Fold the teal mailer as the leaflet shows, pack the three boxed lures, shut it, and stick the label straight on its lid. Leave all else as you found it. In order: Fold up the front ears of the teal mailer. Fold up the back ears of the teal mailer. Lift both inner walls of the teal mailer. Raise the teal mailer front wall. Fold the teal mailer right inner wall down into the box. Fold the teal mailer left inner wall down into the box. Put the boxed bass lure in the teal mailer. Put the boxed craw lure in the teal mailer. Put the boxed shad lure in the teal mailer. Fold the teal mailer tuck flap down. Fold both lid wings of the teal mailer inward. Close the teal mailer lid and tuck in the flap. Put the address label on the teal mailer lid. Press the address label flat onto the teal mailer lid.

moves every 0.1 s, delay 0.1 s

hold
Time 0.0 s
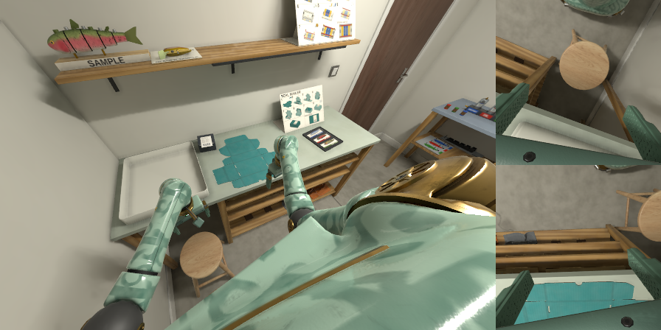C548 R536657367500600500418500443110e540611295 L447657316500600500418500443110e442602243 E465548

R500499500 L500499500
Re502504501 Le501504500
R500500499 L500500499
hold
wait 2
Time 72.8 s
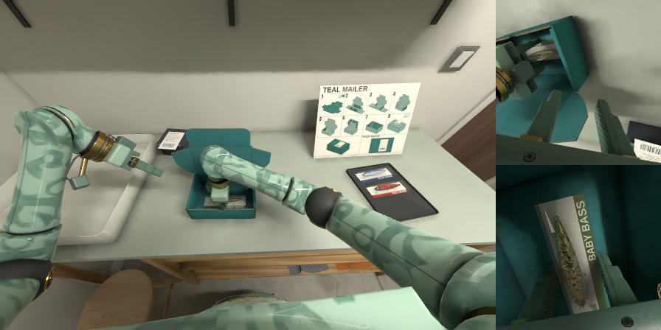C549 R479635325500600500501500400046e545588296 L432594327549585520420534549040e395591259 E494549

R500500500
hold
hold
R500500500500500500514
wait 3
R500494499
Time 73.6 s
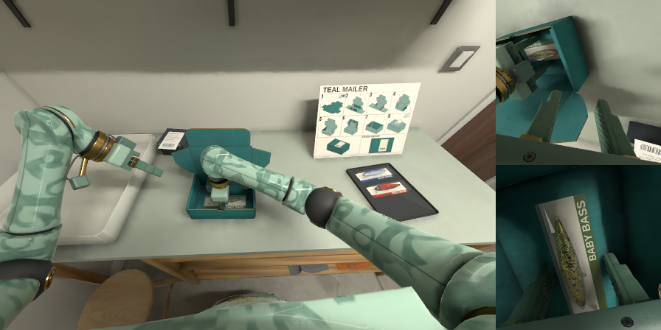C549 R479635325500600500501500400060e545588296 L433594327549585520420534549040e395591259 E494549

R500485499
R502471500
R504456499
R513449498e514476520
R526453496e528473522
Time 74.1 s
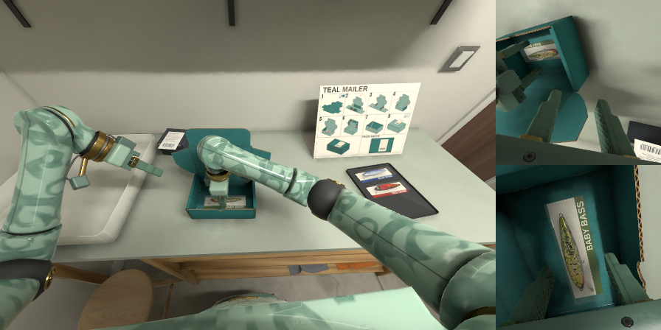C549 R481620324500600500501500400060e549580303 L433594327549585520420534549040e395591259 E494549

R541464495e545469522
R554477495
R561488497499499499500
R564496499499498499500e560497491
R565499502499497500503e558502483
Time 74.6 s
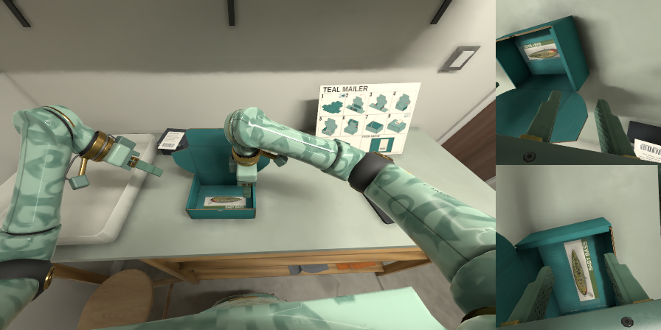C549 R506606323500600501502501400060e577571307 L432593327549585520420534549040e394591259 E494549

R566501505499497500500e556502478
R566502507499498499500e553501475
R565502507499498499500e549500472
R565501507500497499500e545499469
R565501507e542497467
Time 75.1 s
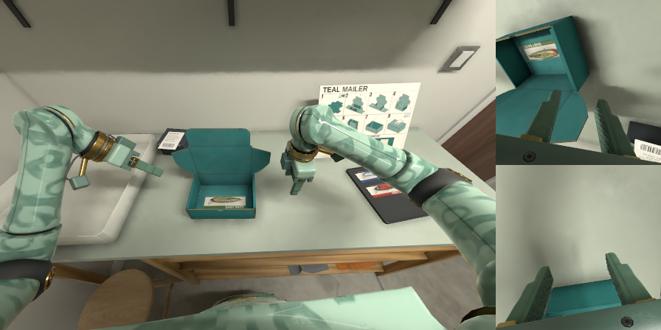C549 R540607326499600500507500400063e605572293 L432594327549585520420534549040e394591259 E494549

R565502507500498499500e537496466
R565502507500498499500e533495466
R565501507500498499500e528494468
R565501507500497499500e524493470
R564501507e520492473
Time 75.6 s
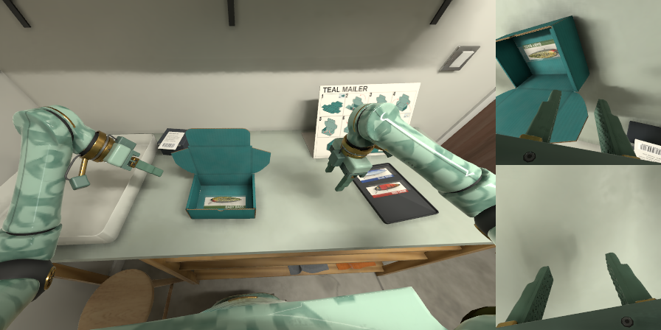C549 R575607330500600500511500401063e622569275 L432594327549585520420534549040e394591259 E494549

R564502507500498500500e517492476
R563505507500498500500e512495480
R562511506500498499500e507499484
R559517506500497499500e503504488
R556522506e499510493
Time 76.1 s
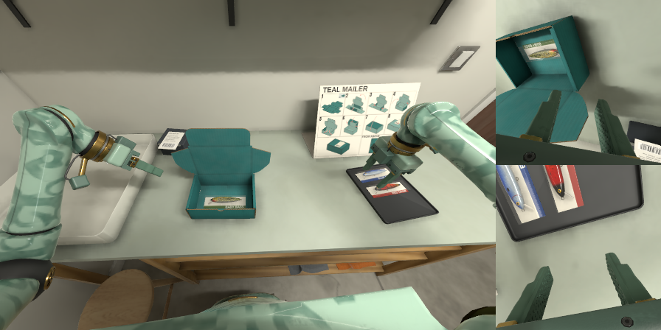C549 R609611334499600500516500401063e628568265 L432594327549585520420534549040e395591259 E494549

R547521505500498499500e496511498
R533516504
R518510502
hold
R501501500
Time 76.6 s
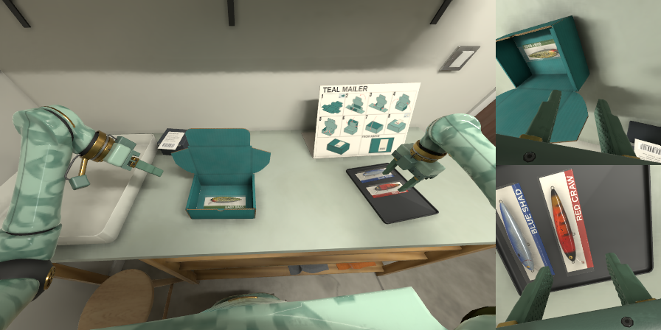C549 R628619337500600500519500402063e626571265 L432594327549585520420534549040e394591259 E494549

hold
hold
R503504501500500500492
R507509503
R512514505
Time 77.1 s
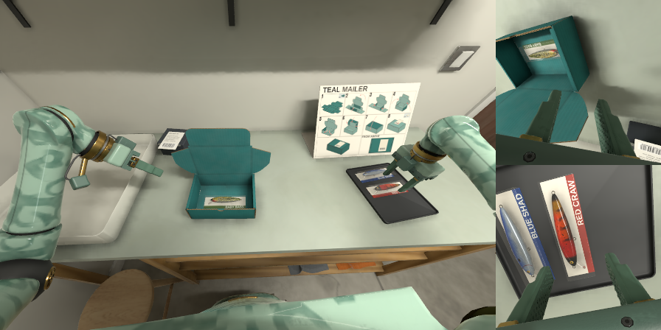C549 R630621337500600500519500402055e625572265 L432594327549585520420534549040e394591259 E494549

R515518505
R513521504
R509523503
R505520501
R502515500
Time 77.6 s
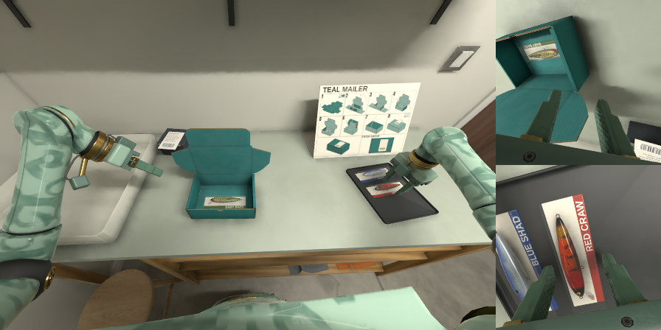C549 R636632339500600499519500402055e621577268 L432594327549585520420534549040e394591259 E494549

R500508500
hold
hold
R500499499501500500488
hold
R500499500500500500500
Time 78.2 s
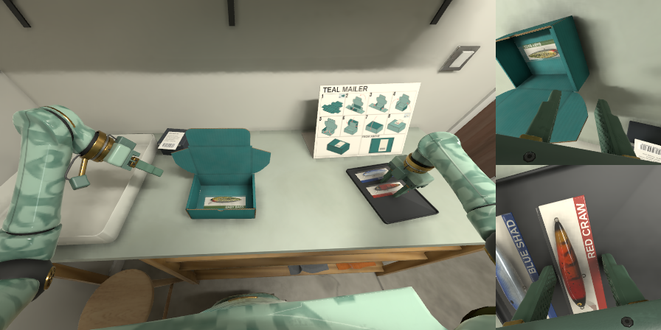C549 R636634339500600500519500402045e621578268 L432594327549585520420534549040e394591259 E494549

hold
hold
R500500499
hold
hold
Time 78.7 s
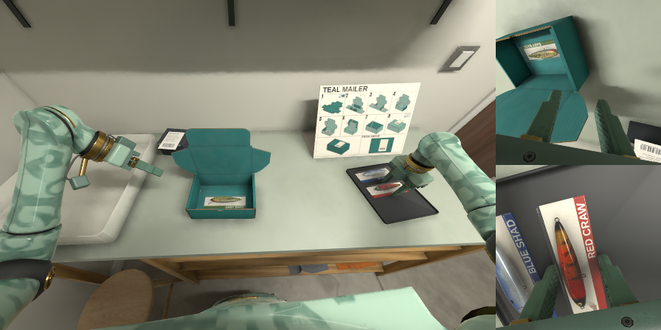C549 R635634339500600500519500402046e621578268 L432594327549585520420534549040e394591259 E494549

hold
R499490500
R496478499500501500500
R485466498
R473458496500501500500
R461458494500502500500
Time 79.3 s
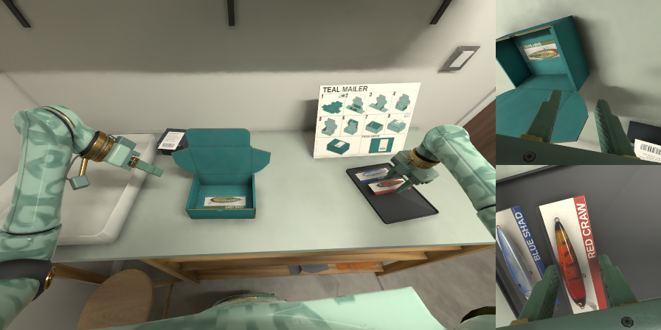C549 R631624339500600501518500402046e625573266 L432594327549585520420534549040e394591259 E494549

R451463493e507486499
R444472492499502501500
R440480492499502501500
R437489492499502501500
R435495492500502501500
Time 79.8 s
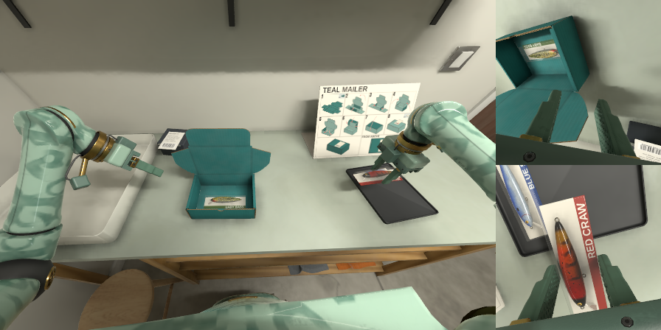C549 R603608335501600500514500401046e626567269 L432594327549585520420534549040e395591259 E494549

R434498492500502501500e486509521
R434498491500502501500e481511525
R434498491500502501500e477508528
R434498492500502501500e474506531
R434498492500502501500e470505533
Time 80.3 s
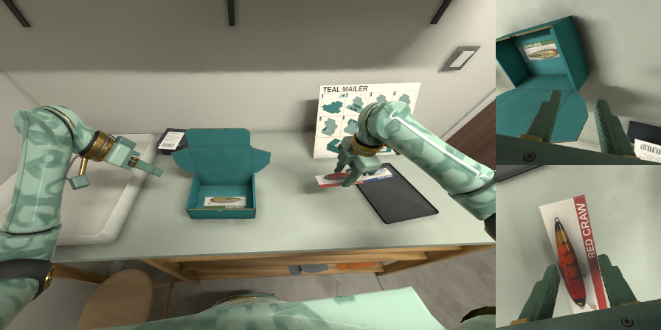C549 R565607330501600501509501400046e616571283 L432594327548585520420534549040e394591259 E494549

R434498491499502501500e466504534
R435498491e461502534
R435498491500502501500e457501532
R435498492e453500530
R435498492500502501500e449499527
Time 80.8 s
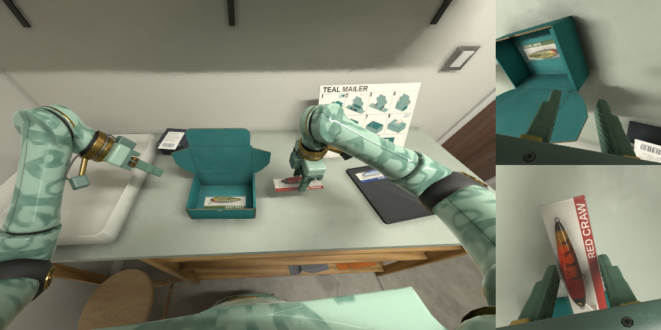C549 R533607326500600500506500400046e594572300 L433594327548585520420534549040e394591259 E494549

R435498494500502500500e445499523
R434498496500502501500e442498519
R434499499500502501500e440499513
R436501501501502501500e439501507
R442510502501502501500e444507498
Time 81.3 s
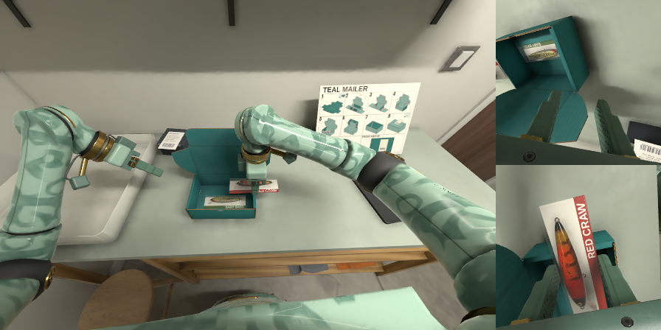C549 R498606323501600500502500400046e562570309 L433594327548585520420534549040e394591259 E494549

R451521502e451516489
R468536502e466528481
R483547502
R494543501
R499530500
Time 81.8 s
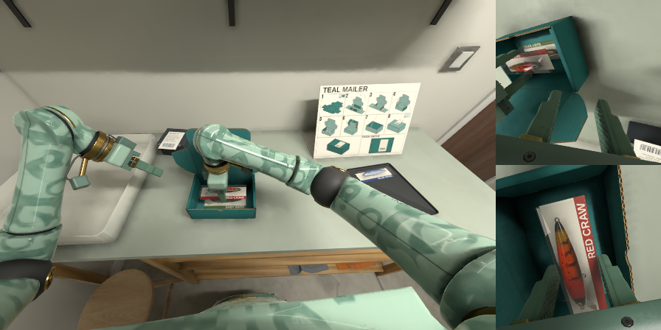C549 R479623324501600500501500400046e546582301 L433594327549585520420534549040e395591259 E494549

R501520500
R501513500
R501506500
R500502500
hold
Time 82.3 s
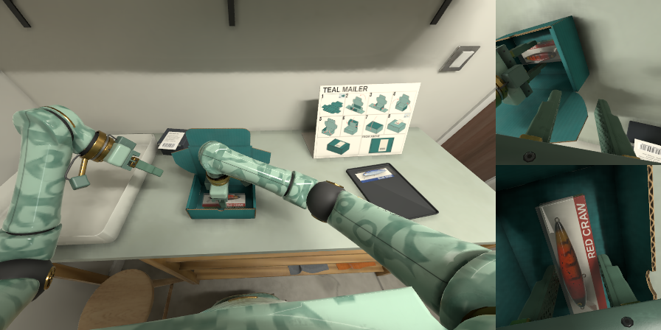C549 R479631325500600500501500400046e546585298 L432594327549585520420534549040e394591259 E494549

hold
R501501500500500500514
hold
hold
hold
R500497499
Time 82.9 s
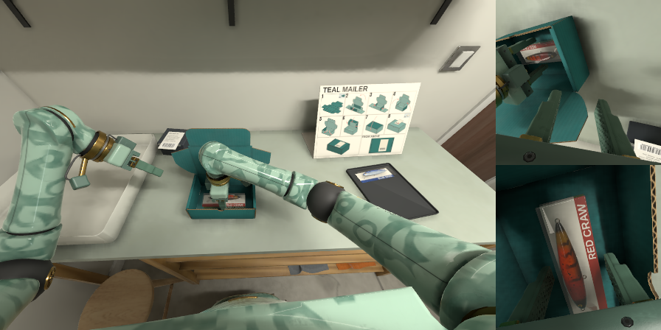C549 R480631325500600500501500400060e546586298 L433594327549585520420534549040e395591259 E494549

R500490500
R501480500
R504466499
R511455498
R524456496
